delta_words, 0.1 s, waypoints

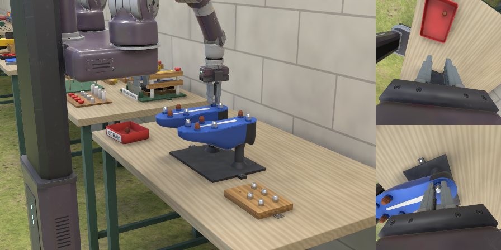R 90 449 1741, 0 100 0, 95 0 32, 16. L -178 407 1851, 0 100 1, 73 0 68, 30. Base. Camera 641, 0 30 95, 100 1 0

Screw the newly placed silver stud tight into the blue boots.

R right 1 cw 25 close 16 L away 1 B500500500
